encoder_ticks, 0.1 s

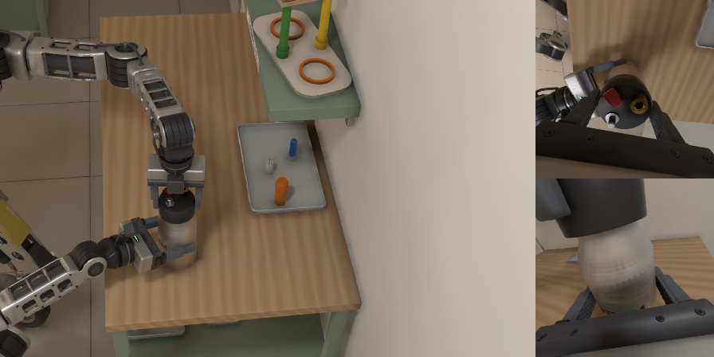R joints 38 19 -56 93 -147 20 9, 544 81 78, 62 77 -17, 78 -63 1, 81. L joints 95 14 -79 63 -91 103 160, 541 78 184, 0 0 -100, 93 36 0, 75. Torso joints 325. Camera 998 -906 1475, -18 64 -74, 94 34 7
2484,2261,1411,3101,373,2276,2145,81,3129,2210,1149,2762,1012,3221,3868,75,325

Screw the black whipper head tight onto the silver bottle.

2485,2262,1411,3102,375,2277,2145,71,3131,2207,1146,2762,1010,3220,3665,65,325
